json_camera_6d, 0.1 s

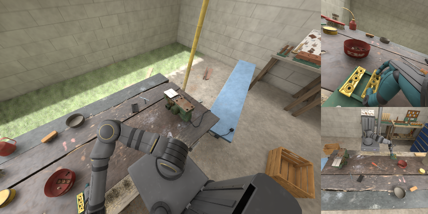R -372 462 554, -39 71 59, -44 -71 55, 27, tips 13 13 91, 13 67 91, 5 38 52. Base. Head -38 52. Camera 1560, 0 -62 -78
{"arm": {"position": [-0.372, 0.462, 0.554], "rotation": [-0.805, 0.042, -0.592, -0.443, -0.705, 0.553], "gripper": 0.027, "thumb": [0.013, 0.013, 0.091], "index": [0.013, 0.067, 0.091], "middle": [0.005, 0.038, 0.052]}, "base": [0.000, 0.000, 0.000], "head": [-0.669, 0.899]}

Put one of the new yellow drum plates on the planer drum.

{"arm": {"position": [-0.382, 0.411, 0.548], "rotation": [-0.826, 0.025, -0.563, -0.408, -0.715, 0.567], "gripper": 0.011, "thumb": [0.014, 0.019, 0.090], "index": [0.014, 0.061, 0.090], "middle": [0.005, 0.038, 0.052]}, "base": [0.000, 0.000, 0.000], "head": [-0.667, 0.899]}
